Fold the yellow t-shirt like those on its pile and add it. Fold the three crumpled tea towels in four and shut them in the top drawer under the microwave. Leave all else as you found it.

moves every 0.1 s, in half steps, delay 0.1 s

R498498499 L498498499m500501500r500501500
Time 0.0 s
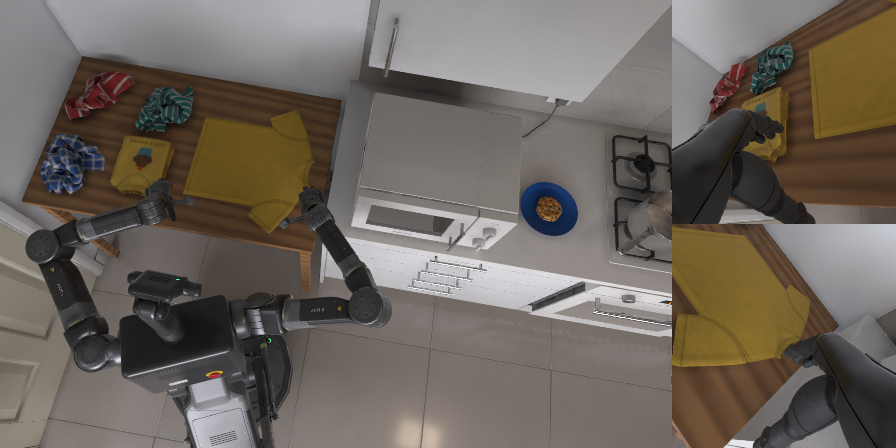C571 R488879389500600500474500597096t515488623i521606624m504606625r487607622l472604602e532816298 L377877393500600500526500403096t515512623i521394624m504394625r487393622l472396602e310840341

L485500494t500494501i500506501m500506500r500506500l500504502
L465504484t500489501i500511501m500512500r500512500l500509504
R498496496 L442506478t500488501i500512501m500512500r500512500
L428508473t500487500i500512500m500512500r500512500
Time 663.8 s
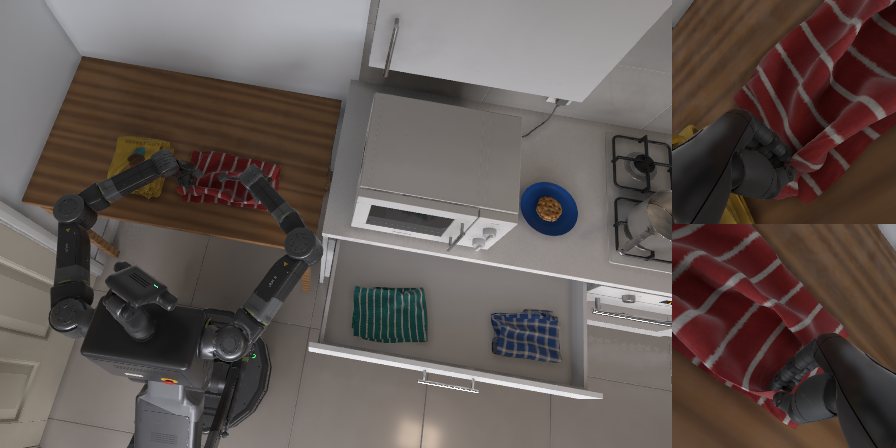C571 R442910413498593463506537593000t512539624i523548625m505555626r490543556l478542551e488839345 L381910422491593464478463410000t515460624i521447626m503447626r487453622l472451609e313857373

R500510497 L498512499504500498500
R500502497503500500500
hold
hold
hold
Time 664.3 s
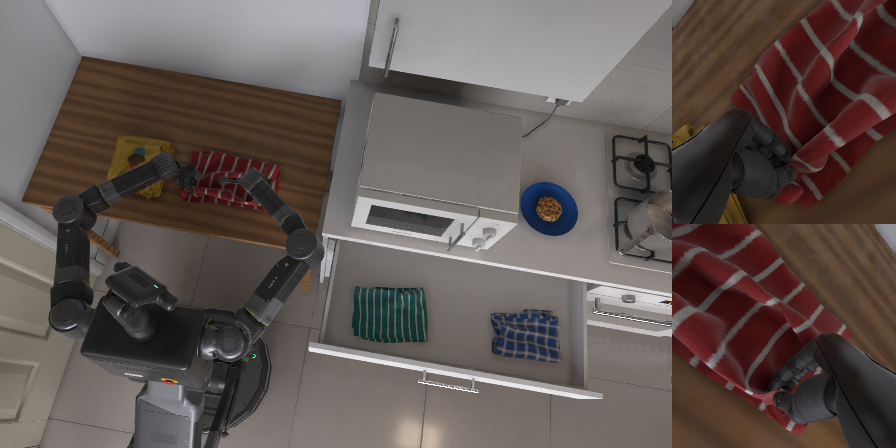C571 R442912413498594466506534594000t512539624i523548625m505555626r490543556l478542551e489840344 L381912422492594466478465409000t515460624i521447626m503447626r487453622l472451609e312859372

hold
hold
R500500500
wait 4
R499498494506500499500t507533483i496486493m500484490r500500501 L499498494506500499500t505469484i498520491m502509494r500498500l500498500
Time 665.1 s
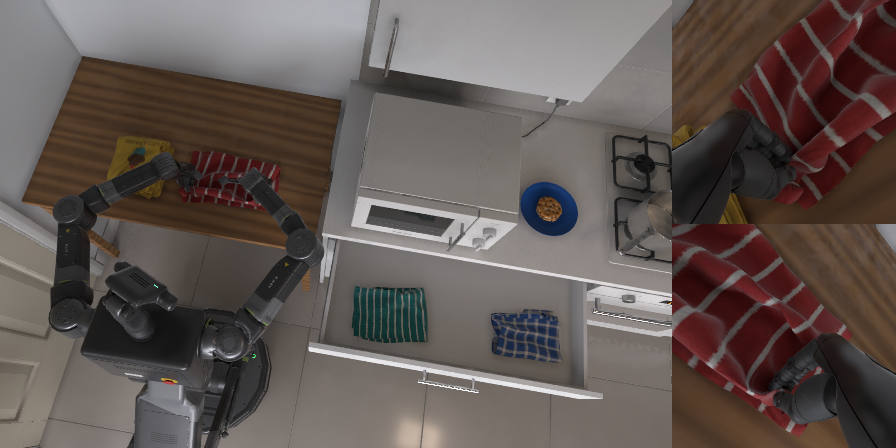C571 R442913413498594466506534594000t512539624i523548625m505555626r490543556l478542551e489840344 L381912422492594466478465409000t515460624i521447626m503447626r487453622l472451609e312859373

R499498492508500499500t505514494i499501499m500497496r500498503l500499501 L499498492508500499500t502487494i500505496m501498497r500492500l498491501
R498496489510500500500t504491500i501516501m502511499r500497506l501498506 L497498490510500497500t500510500i500487500m501489499r500481502l499480501
R498496489510500500500t504482501i502520501m503517500r500498508l500498505 L497498490510500497500t500519501i499482499m501484499r500481500l500479500
R500498490510500500500t503479501i501518500m503517501 L497498490510500497500t500523502i499482499m501484500
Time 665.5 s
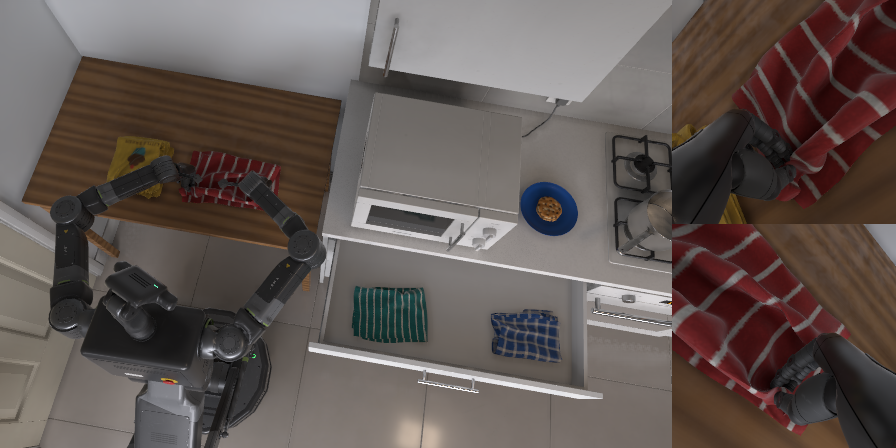C571 R442913412498595470506530595001t513540623i523554625m504558624r490541559l478540553e491840343 L381912421493595471477470407001t515459622i522444626m504442625r487444622l471441610e310859372

R497498490510500500500t501488501i500511500m501508501r500500504l500500502 L497498490510500497500t500513501i499490499m500490500r500492499l501492499
R497498490508500499500 L497498490510500497500t500504500i500497500m500496501r500494500
R497498490508500499500i500504500l501500502 L498498489510500497500r500496500
R499498492510500500500t500501500 L497498490510500497500t500499500
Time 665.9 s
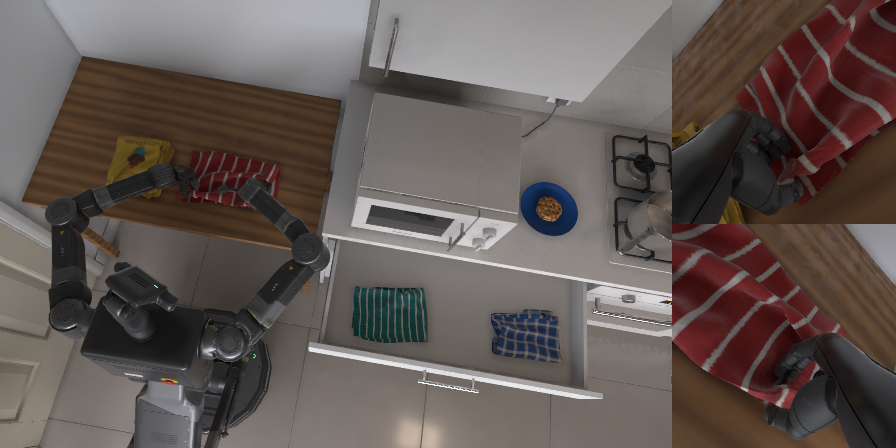C571 R442913411499597477506523597036t515521625i523571626m506573625r490540566l478539557e493839341 L380913420495597477477477406037t515479624i521427625m504427625r487429622l472426609e306860371

R498500489510500500500l500500502 L497498490508500499500i500501500m500501500
R498500489510500500500i501500500l500500501 L499498492508500499500
R498498489508500499500i500499500e508496493 L500498490510500497500
R499498492508500499500i500498500e505494494 L497500490510500497500e486498495
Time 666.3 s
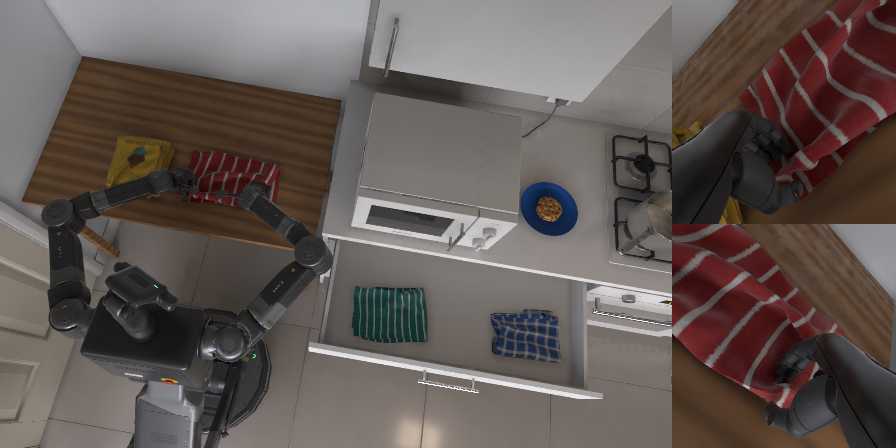C571 R442913409499599484506516598036t516522625i524574625m506572626r490540566l478539559e495840339 L380913418496599484477483404036t515478624i521428625m504428626r487427622l472425609e303861370

R499498492510500500500 L497500490510500497500
hold
R499500494
hold
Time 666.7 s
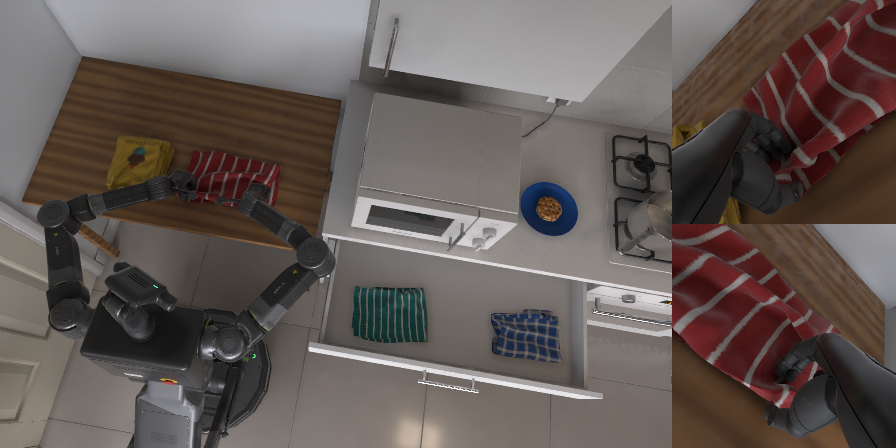C571 R442913408499599490506510599035t516522625i524572625m506572626r490540566l478539559e497839337 L380913417498599490476490403036t515478624i521428625m504428626r487427622l472425609e301861369

hold
hold
hold
R499482494503500500500 L498482493504500501500
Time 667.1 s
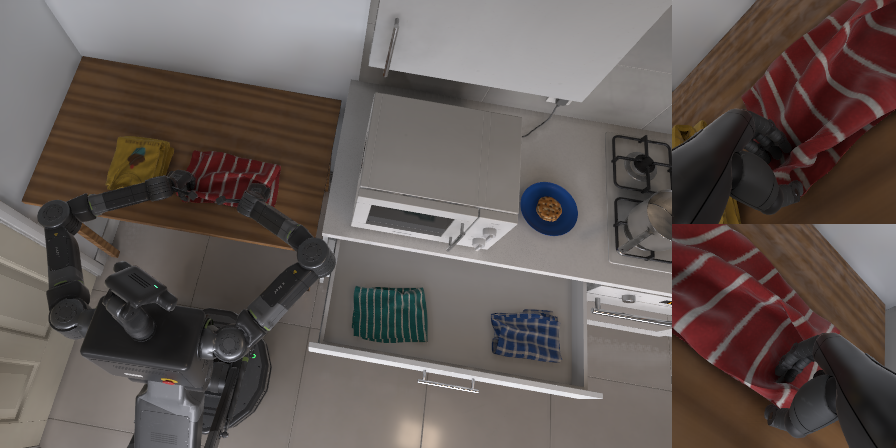C571 R441913408499599489506511599035t516522625i524572625m506572626r490540566l478539559e497839337 L380913417498599490476489403036t515478624i521428625m504428626r487427622l472425609e301861369

R498466489506500499500 L497466488507500500500
R497450483510500500500 L496450485510500497500
R497446483511500498500 L496444485510500497500
R499438487508500499500e510474483 L498440486507500498500
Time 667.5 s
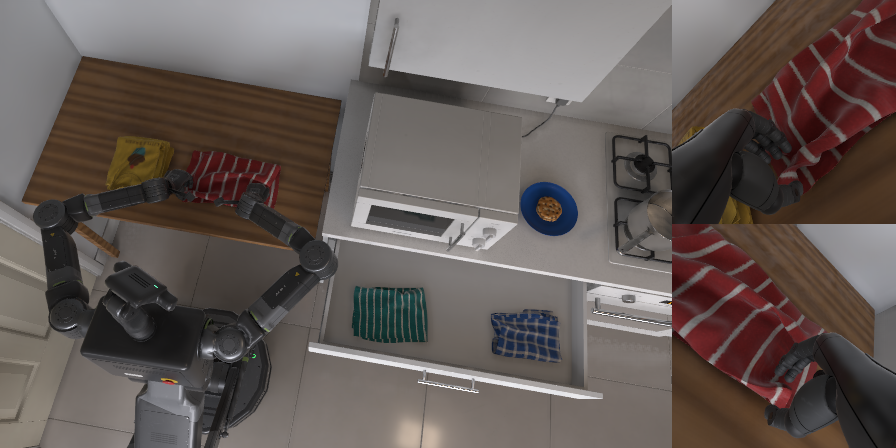C571 R441906406499600494506506600035t516522625i524572625m506572626r490540566l478539559e499837335 L379906415499600495476495403036t515478624i521428625m504428626r487427622l472425609e299859368

R499434492e506468485 L498436489
R501432491503500500500e502470487 L499432492503500500500
R501430491e503470485 L500428493
R504430491503500500500e505472484 L499430492503500500500e502478501
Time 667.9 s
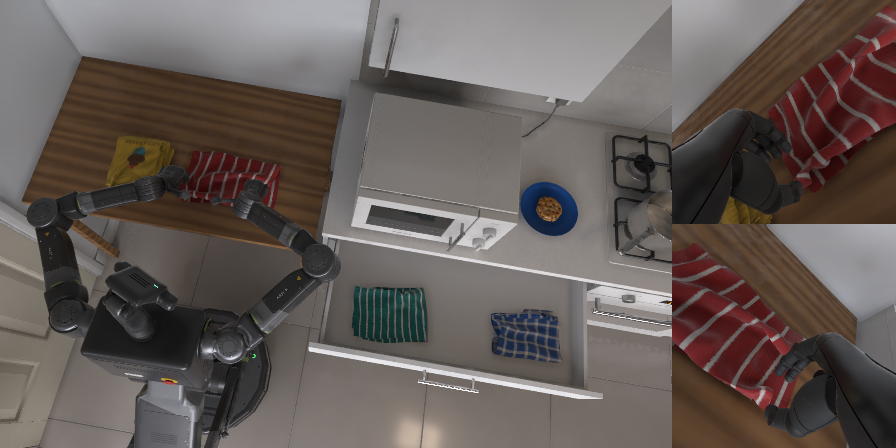C571 R441893404500600498506502600035t516522625i524572625m506572626r490540566l478539559e501831331 L379893414500600498476498403036t515478624i521428625m504428626r487427622l472425609e297853368

R506432492e505474484 L500432493e503466502
R508438493e503478485 L499438494503500500500
R505438496502500501500 L500438497
R505448496 L501450496
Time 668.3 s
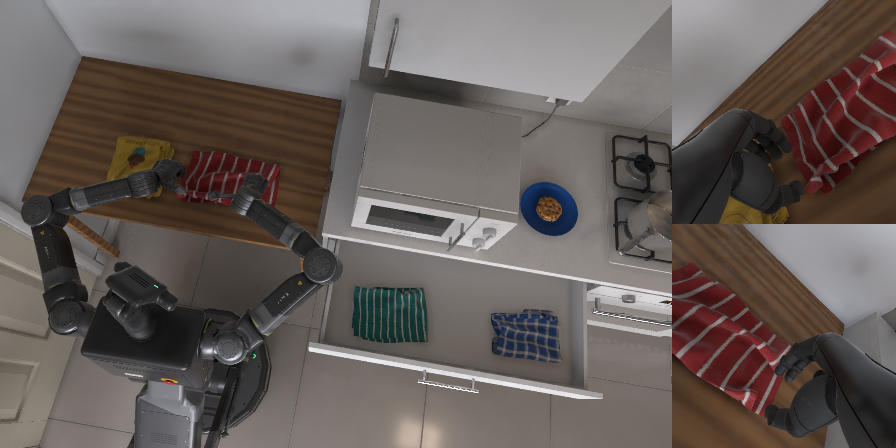C571 R443880403500600499506501600035t516522625i524572625m506572626r490540566l478539559e502825328 L379880413500600500476500403036t515478624i521428625m504428626r487427622l472425609e298846368

R505458496503500500500 L501458496
R504474498 L500474497
hold
L498498499
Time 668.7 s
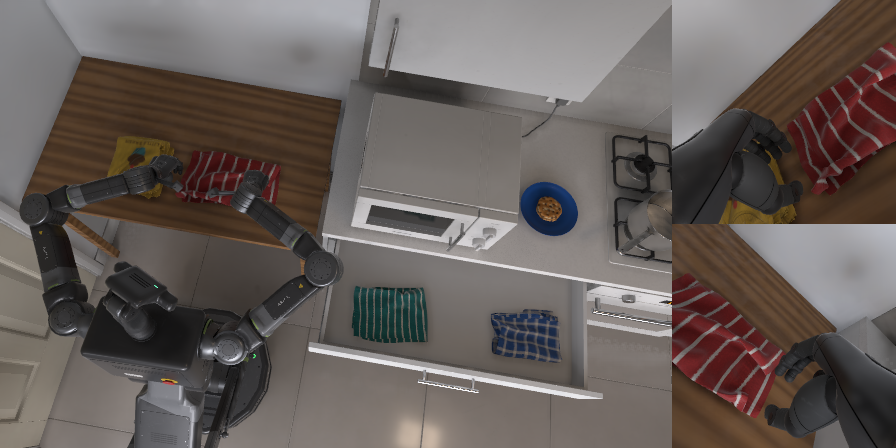C571 R444873403500600500506500600035t516522625i524572625m506572626r490540566l478539559e502823325 L380873412500600500476500403036t515478624i521428625m504428626r487427622l472425609e299842368

hold
hold
B501503494
B503508485
L498498499 B505515473
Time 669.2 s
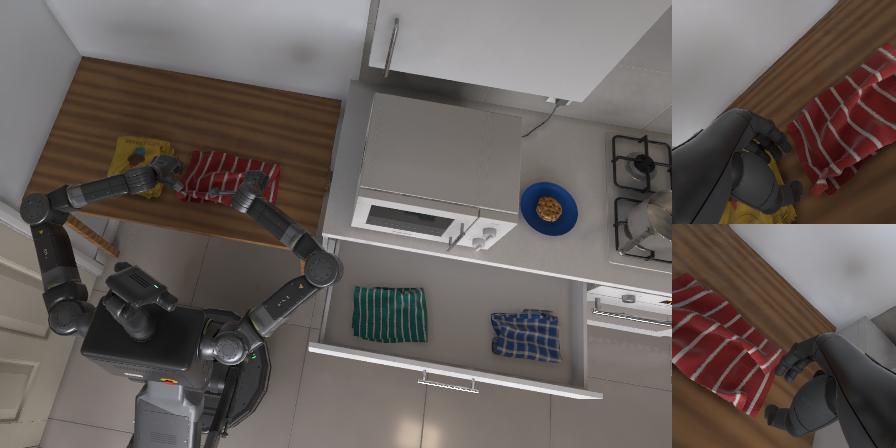C571 R445873403500600500507500600035t516522625i524572625m506572626r490540566l478539559e502823325 L381873413500600500475500403036t515478624i521428625m504428626r487427622l472425609e299842369

B507521462
B509527452
B510531443
B512535435
